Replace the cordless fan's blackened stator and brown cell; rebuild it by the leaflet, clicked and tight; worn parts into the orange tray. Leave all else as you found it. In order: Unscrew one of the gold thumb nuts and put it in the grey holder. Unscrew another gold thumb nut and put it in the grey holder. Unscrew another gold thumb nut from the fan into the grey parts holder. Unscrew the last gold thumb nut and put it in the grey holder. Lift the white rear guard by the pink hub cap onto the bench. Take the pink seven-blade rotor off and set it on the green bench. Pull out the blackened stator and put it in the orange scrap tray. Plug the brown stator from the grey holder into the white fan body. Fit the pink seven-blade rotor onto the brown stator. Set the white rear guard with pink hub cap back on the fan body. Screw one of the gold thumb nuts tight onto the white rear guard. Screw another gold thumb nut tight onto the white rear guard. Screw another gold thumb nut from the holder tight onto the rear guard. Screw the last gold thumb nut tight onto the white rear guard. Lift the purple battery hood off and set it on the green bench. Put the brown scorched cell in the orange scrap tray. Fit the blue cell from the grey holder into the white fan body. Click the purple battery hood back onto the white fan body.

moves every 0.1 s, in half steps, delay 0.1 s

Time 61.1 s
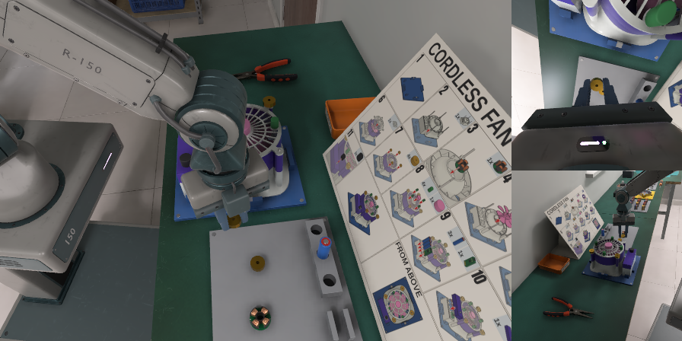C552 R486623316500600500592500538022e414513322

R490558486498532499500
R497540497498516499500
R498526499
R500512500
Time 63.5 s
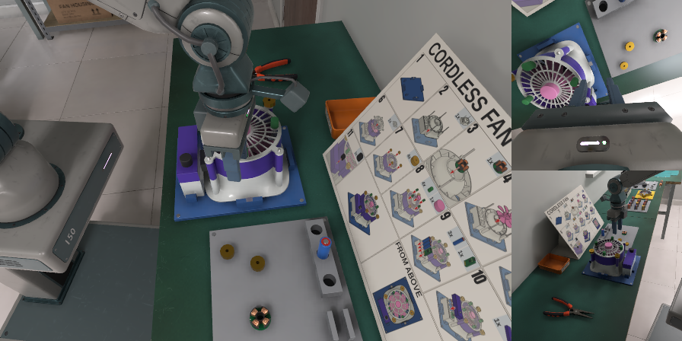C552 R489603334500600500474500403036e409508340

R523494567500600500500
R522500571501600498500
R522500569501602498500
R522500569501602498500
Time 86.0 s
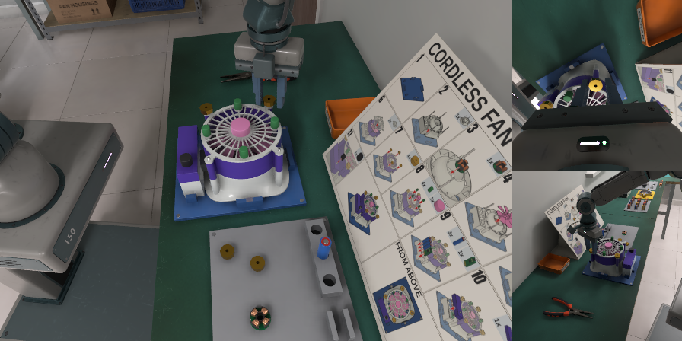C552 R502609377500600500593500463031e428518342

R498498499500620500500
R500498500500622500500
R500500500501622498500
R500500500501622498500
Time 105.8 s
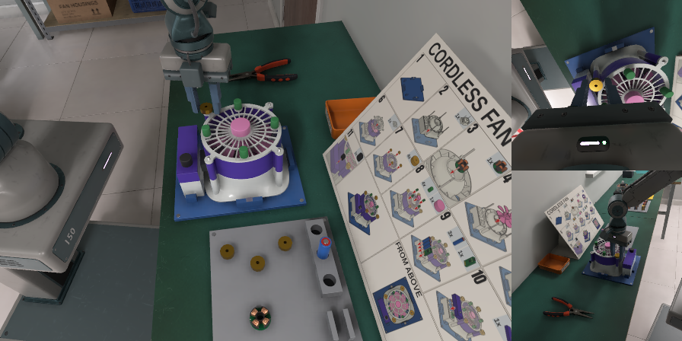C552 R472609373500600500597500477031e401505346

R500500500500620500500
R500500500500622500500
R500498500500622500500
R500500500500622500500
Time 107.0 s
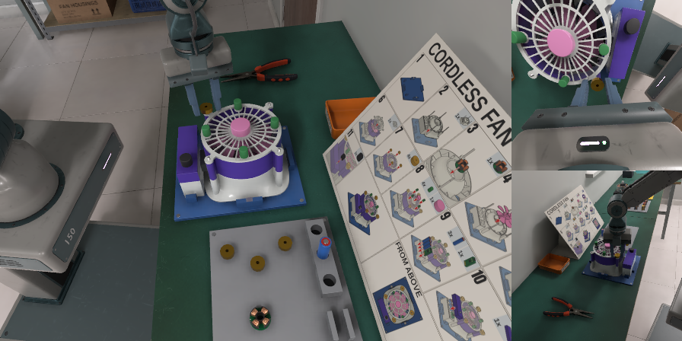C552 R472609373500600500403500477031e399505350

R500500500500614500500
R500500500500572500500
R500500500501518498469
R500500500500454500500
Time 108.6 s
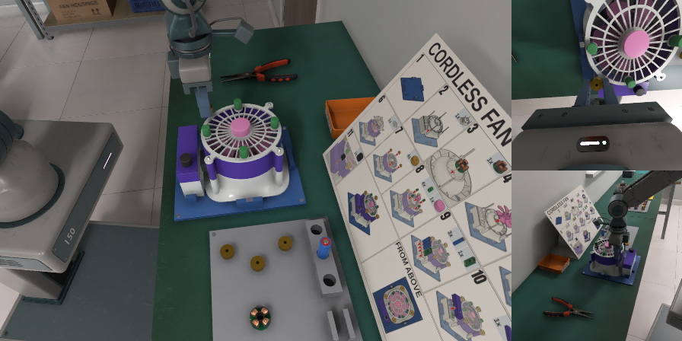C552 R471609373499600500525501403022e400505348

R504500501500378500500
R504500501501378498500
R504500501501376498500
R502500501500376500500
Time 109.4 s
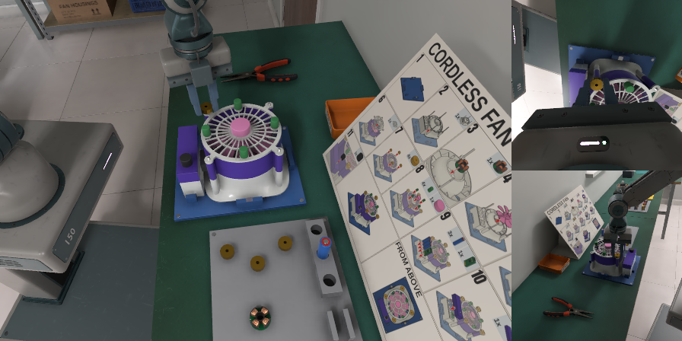C552 R471609373500600500589500545022e401505344

R500502500500378500500
R500502500499378502500
R500502500499386502500
R500502500499426502500
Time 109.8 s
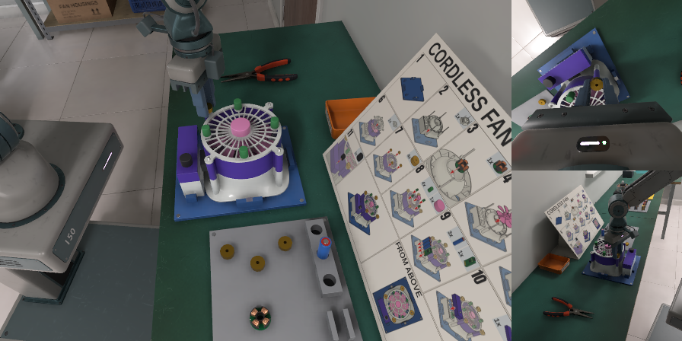C552 R472609373500600500521500598022e402506341

R500502500500472500500
hold
hold
R500502500500550500510
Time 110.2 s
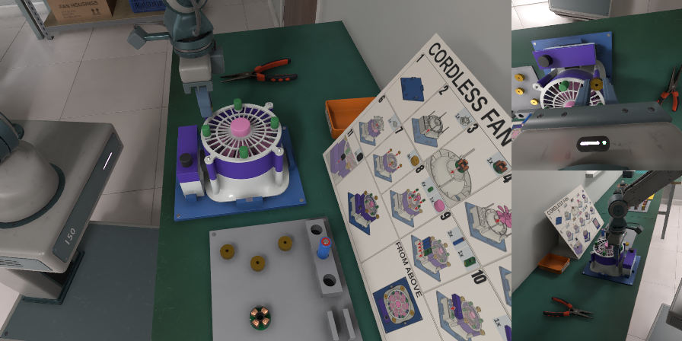C552 R472609373500600500488500599022e402506340

R500502500500600500509
R500502500500622500500
R500498500500622500500
R500498500500622500500
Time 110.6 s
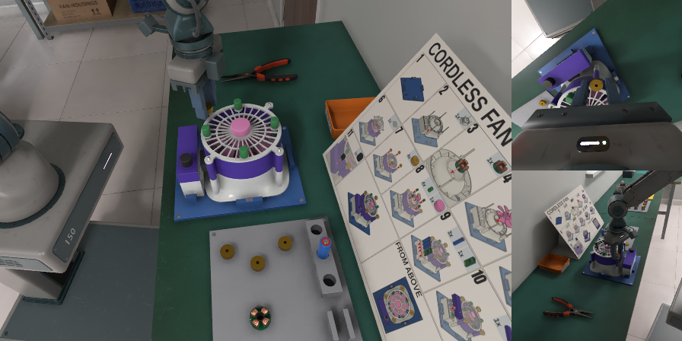C552 R472609373500600500544500590031e402506342

R500500500500622500500
R500500500498622499500
R500500500500622500500
R500498500500622500500
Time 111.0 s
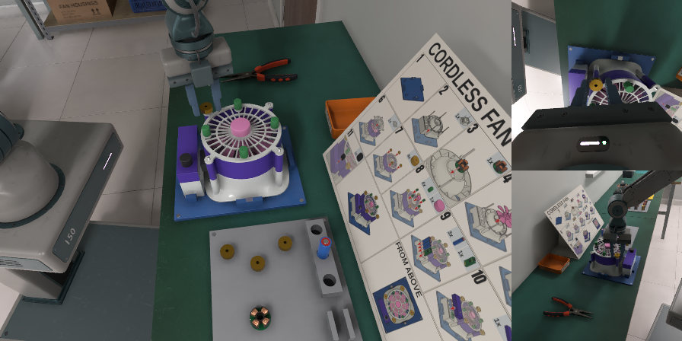C552 R472609373500600500598500522031e401505345

R499500497500622500500
R500500500500622500500
R500500500500622500500
R500498500500622500500
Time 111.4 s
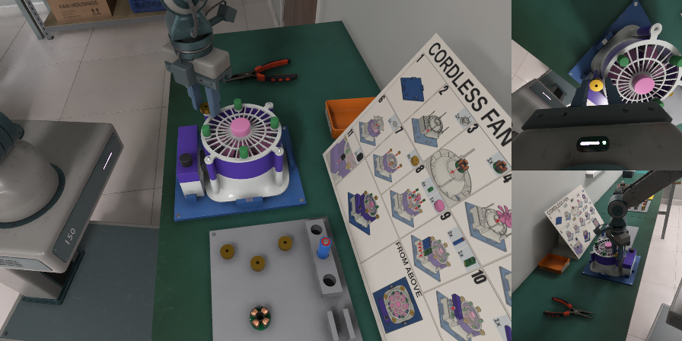C552 R472609373500600501578501438031e400505346

R500498500500622500500
R500500500500622500500
R500500500500622500500
R500500500500622500500
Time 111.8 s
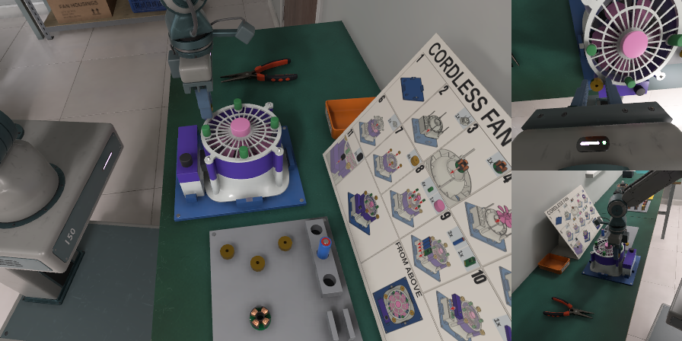C552 R472609373500600500500500400031e400505348

R500500500500622500500
R500500500500622500500
R500500500500622500500
R500500500500622500500
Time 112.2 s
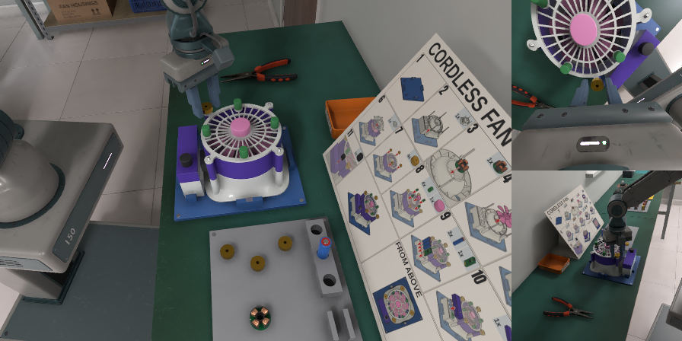C552 R472609373500600500422500437031e399505350

R500500500500620500500
R500500500500620500500
R500500500500614500500
R500500500500574500500
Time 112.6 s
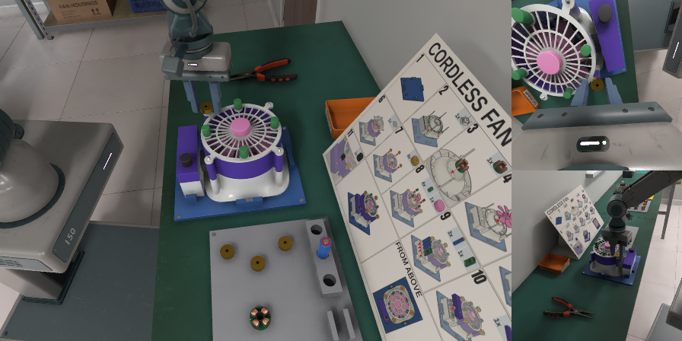C552 R472609373499600500402499521031e399505351

R500500500501520498469
R500498500501454498500
R501498498498404499500
R501500498498382499500
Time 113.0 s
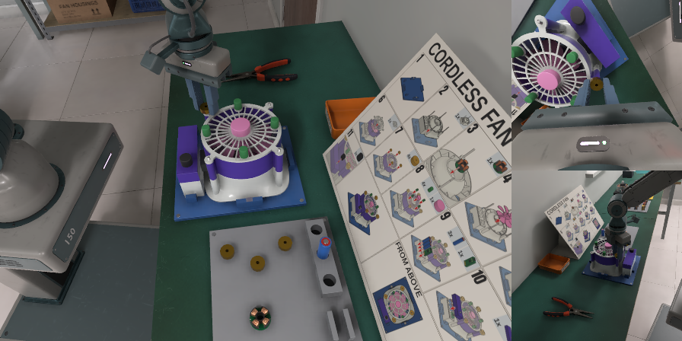C552 R471609373500600501408500539023e399505351

R501500498500378500500
R501500498500378500500
R503500499500376500500
R503500499500376500500
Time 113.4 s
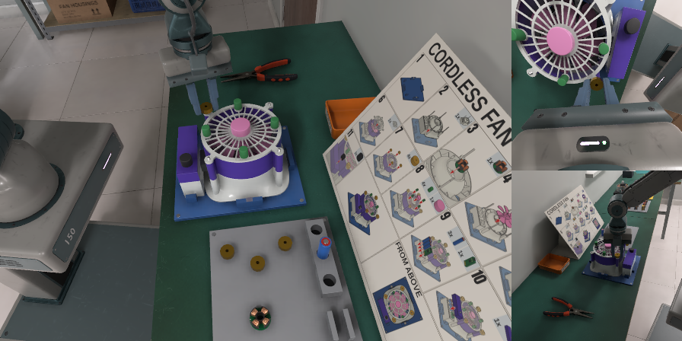C552 R471609373500600500411500454023e399505350

R503500499500378500500
R503500499500378500500
R503500499500376500500
R504500499500376500500
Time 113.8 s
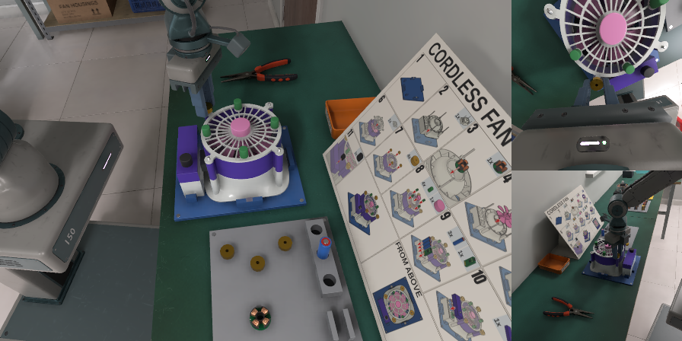C552 R471609373499600500480500402023e399505349

R504500499500376500500e505500485
R504500499501378498500
R504500501501378498500
R504500501500376500500
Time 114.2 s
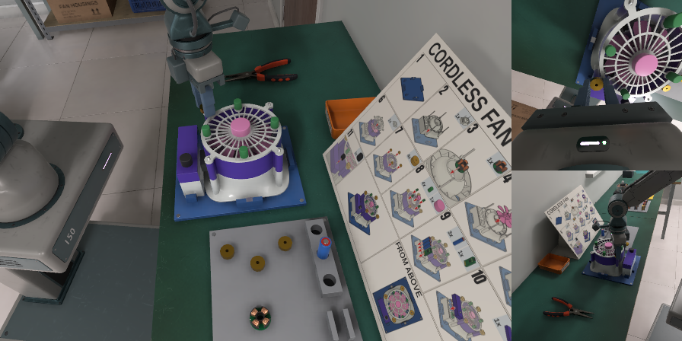C552 R471609373499600500564501423023e400505346

R504500501500376500500
R502500501500378500500
R502500501500378500500
R502500501500376500500
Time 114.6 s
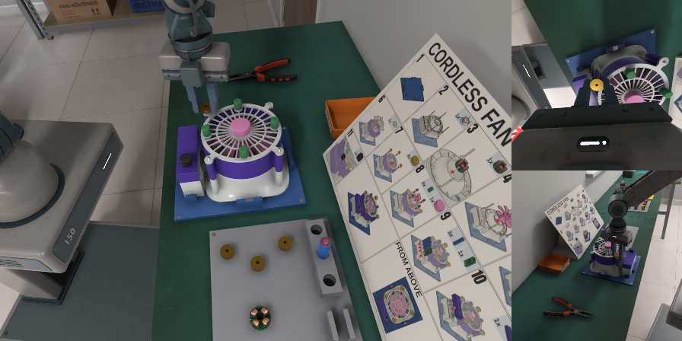C552 R471609373500600500600500501023e401505345

R502500501500378500500
R502502501500378500500
R500502500500378500500
R500502500499378502500
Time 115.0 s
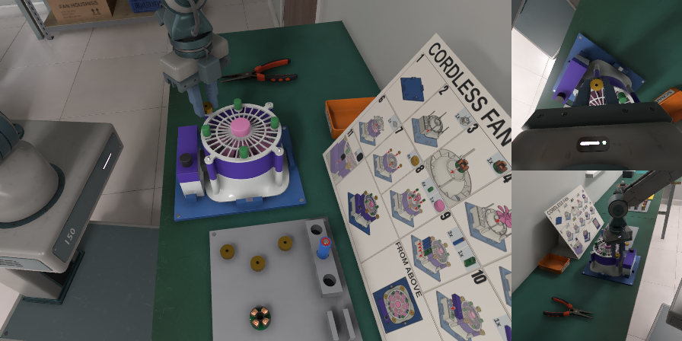C552 R472608373500600500561500579023e401505343

R500502500499386502500
R500502500500428500500
R500502500500472500500
hold
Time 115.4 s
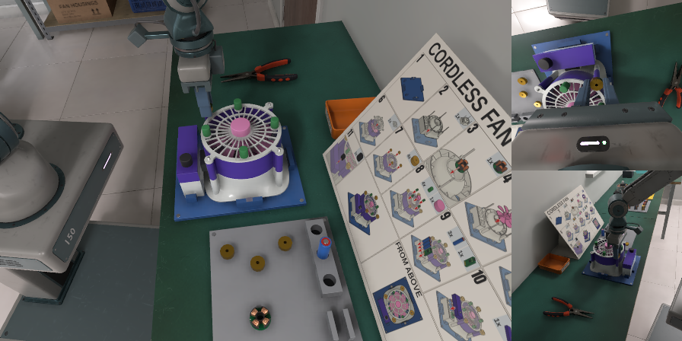C552 R472608373500600500491500600023e402506341

hold
R500502500500552500510
R500502500500600500508
R500500500500622500500
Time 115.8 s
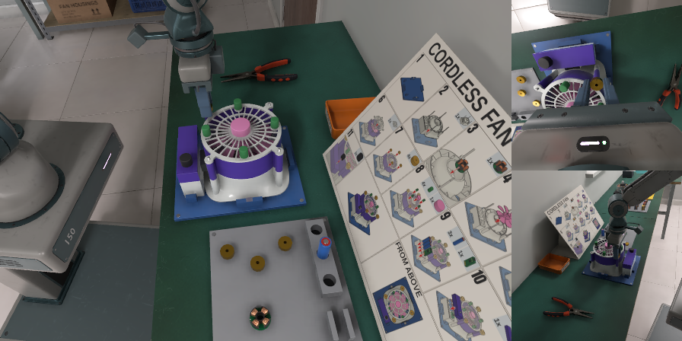C552 R472609373500600500501500600033e402506341

R500498500500622500500
R500498500500622500500
R500500500500622500500
R500500500498622499500
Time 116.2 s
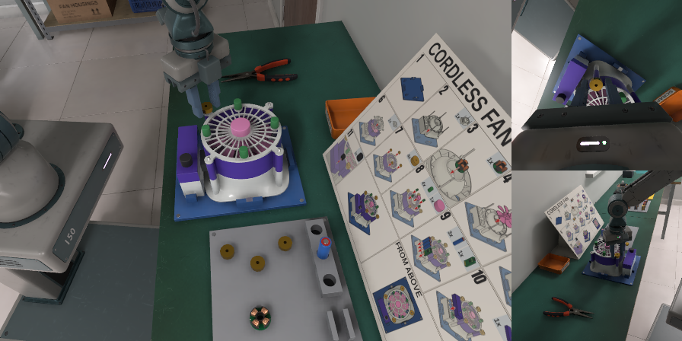C552 R472609373500600501579500562031e401505344

R498500499500622500500
R500500500500622500500
R501500498500622500500
R500500500500622500500
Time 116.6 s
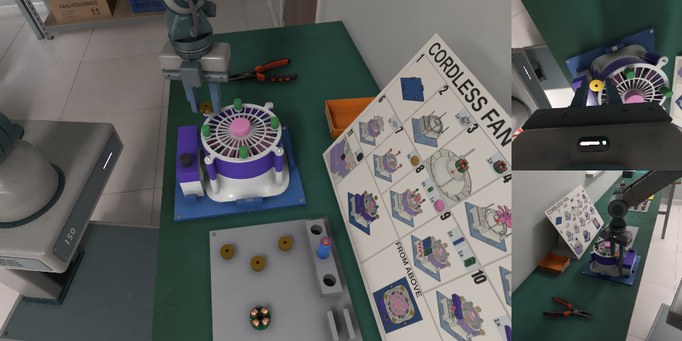C552 R472609373500600501597500477031e401505346

R498498499500622500500
R500498500500622500500
R500500500500622500500
R500500500500622500500
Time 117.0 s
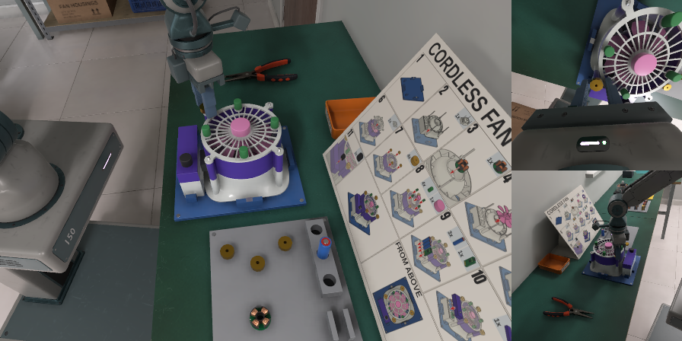C552 R472609373500600500543501410031e400505347

R500500500500622500500
R500500500500620500500
R500500500500620500500
R500500500500622500500
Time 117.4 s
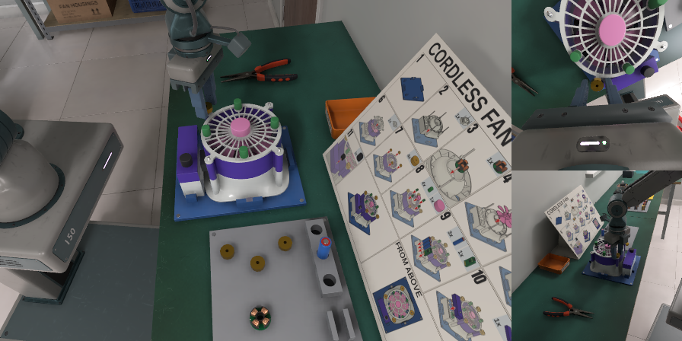C552 R472609373500600500457500410031e400505349

R500500500500622500500
R500500500500622500500
R500498500501622498500
R500498500501622498500
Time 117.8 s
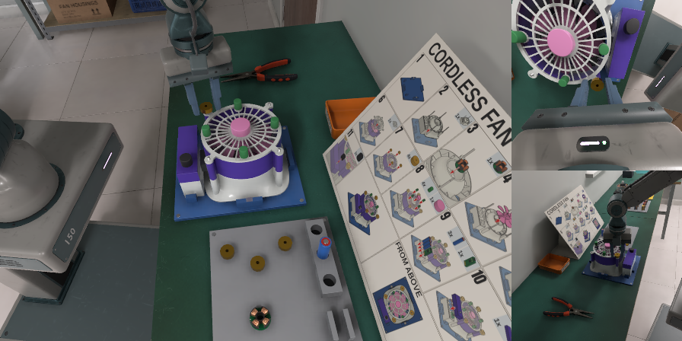C552 R472609373499600500403499477031e399505350

R500500500500614500500
R500500500500572500500
R500500500500518500469
R498500499500454500500
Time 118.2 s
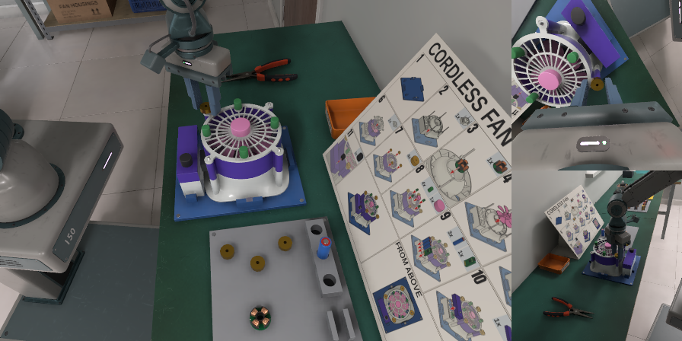C552 R472609373500600500413500549031e399505351

R501500498500406500500
R501500498500382500500
R501500498500378500500
R503500499500378500500
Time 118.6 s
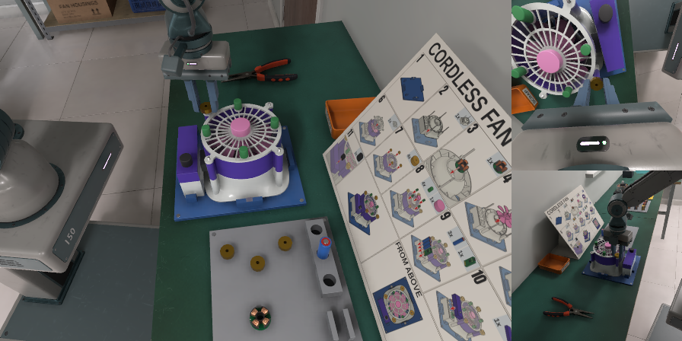C552 R471608373500600500400500497024e399505351

R503498499500378500500
R503498499498378499500
R503498499498378499500
R503498499500378500500
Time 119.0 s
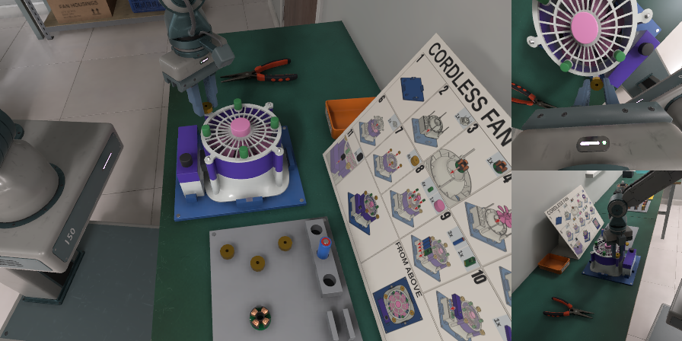C552 R471608373500600500440500420024e399505349

R503498499500378500500
R503498499500378500500
R504498499500378500500
R504498499500378500500e505500487
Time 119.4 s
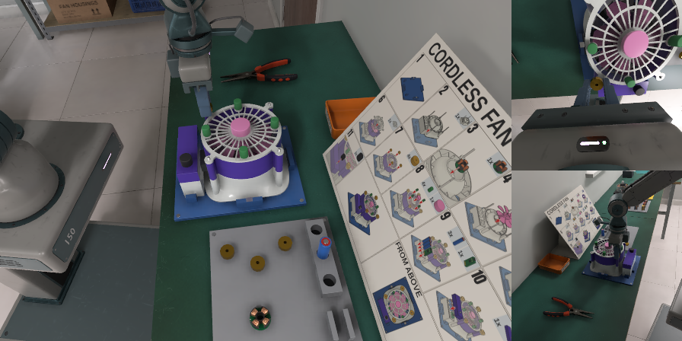C552 R471608373499600501525501403024e399505348

R504498501500378500500
R502496501501378498500
R502496501501378498500
R502496501500378500500
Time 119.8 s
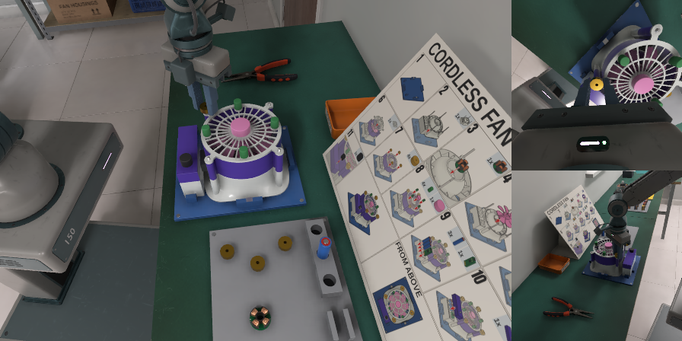C552 R471608373499600500591501459024e400505346

R502496501500378500500
R502496501500378500500
R502496501500378500500
R500498500500378500500
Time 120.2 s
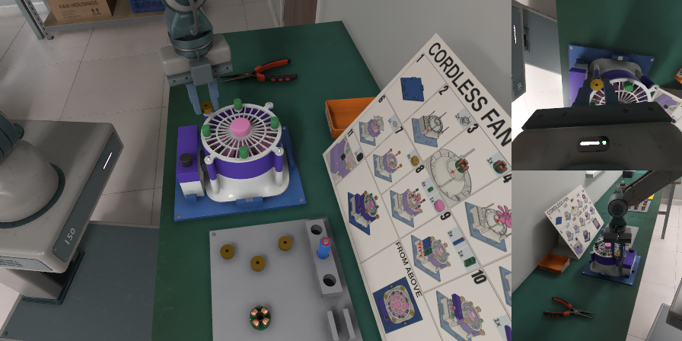C552 R471608373500600500589500545024e401505344

R500500500500378500500
R500500500500378500500
R500500500500386500500e507504481
R500500500500428500500
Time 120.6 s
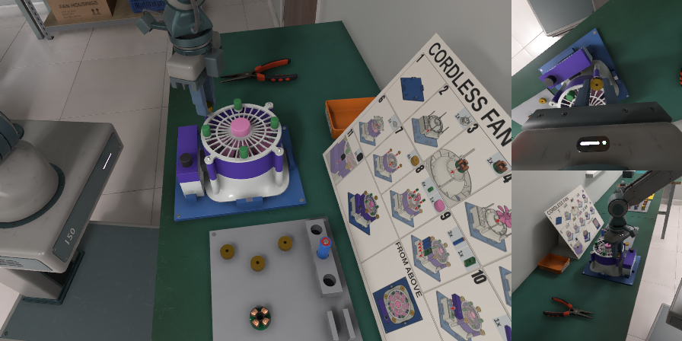C552 R472608373500600500521500598024e401505342

hold
R500500500500496500500
hold
hold
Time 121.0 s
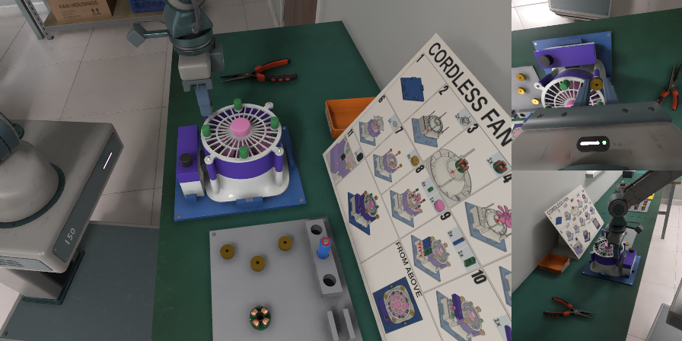C552 R472608373500600500489500599024e402506340

R506474483500520500500
R514454460500540500500
R525462428502552501500
R536486404500556500500
